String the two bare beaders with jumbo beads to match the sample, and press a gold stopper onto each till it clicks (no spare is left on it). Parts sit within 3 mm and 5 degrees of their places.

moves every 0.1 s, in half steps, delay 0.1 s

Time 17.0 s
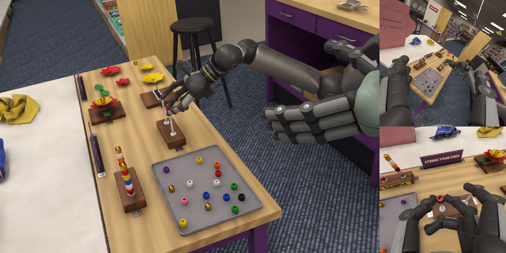C532 R467637496418557491487497599013t500479646i523549647m500510647r477478598e593635493 L534560363436515575565459564126t500576645i523426647m500426647r477426647e601603264

R503566500
R503566500e526518503
R503550500e520512504
R503534500
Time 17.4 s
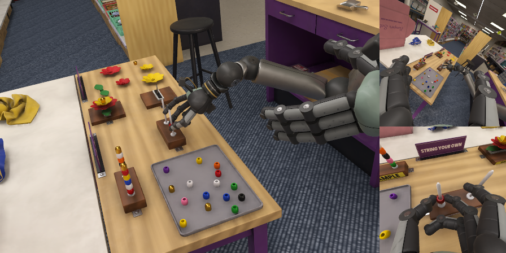C532 R467650496418557491487497599013t500479646i523549647m500509647r477478598e598639493 L534560363436515575565459564126t500576645i523426647m500426647r477426647e601603264

R503518500
hold
hold
hold
Rt500493500m500503500
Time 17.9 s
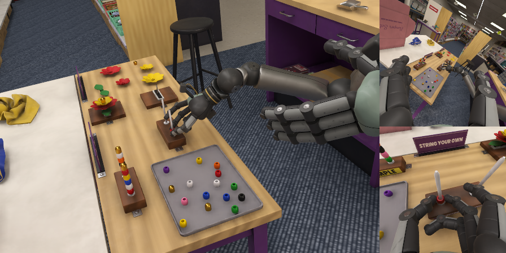C532 R467653496418557491487497599013t500479646i523549647m500509647r477478598e599639493 L534560363436515575565459564126t500576645i523426647m500426647r477426647e601603264

Rt500494499
Rm500503500
Rt500495500m500503500
Rt500497500m500503499
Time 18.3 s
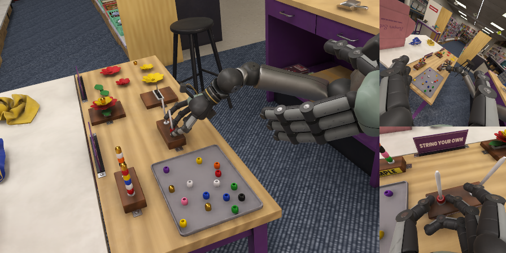C532 R467653496418557491487497599022t500473646i523549647m500513647r477478598e599639493 L534560363436515575565459564126t500576645i523426647m500426647r477426647e601603264

Rt500499500m500503500
Rt500502500m500503500
Rm500504500
Rt500503499
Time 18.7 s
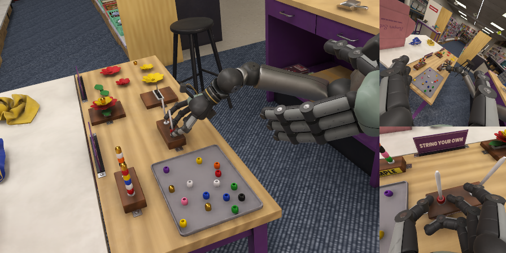C532 R467653496418557491487497599025t500473646i523549647m500516647r477478598e599639493 L534560363436515575565459564126t500576645i523426647m500426647r477426647e601603264

Rm500503499
Rm500504500
Rm500504500
Rm500504500
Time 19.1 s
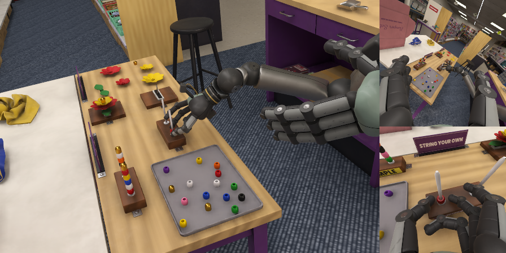C532 R467653496418557491487497599027t500475645i523549647m500520647r477478598e599639493 L534560363436515575565459564126t500576645i523426647m500426647r477426647e601603264

hold
hold
hold
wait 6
R520494501
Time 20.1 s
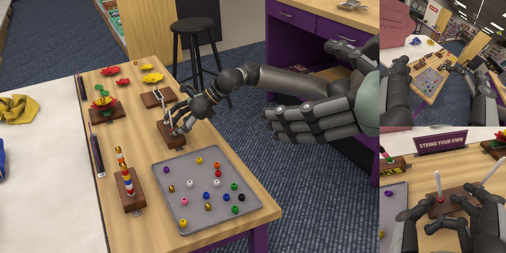C532 R467653496418557491487497599030t500475645i523549647m500523647r477478598e599639493 L534560363436515575565459564126t500576645i523426647m500426647r477426647e601603264

R541492497
R553492473
R554494440
R545498413
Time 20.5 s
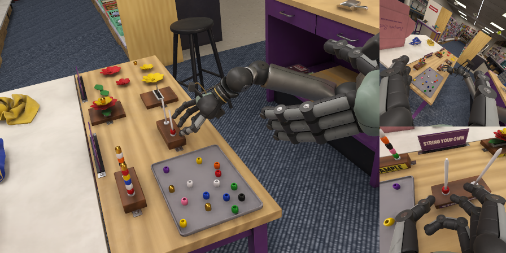C532 R477651490418557491487497599030t500475645i523549647m500523647r477478598e607645491 L534560363436515575565459564126t500576645i523426647m500426647r477426647e601603264

R534502398e526528465
R524504391500502500500e519522467
R519502391e512518466
R515502393e504512470
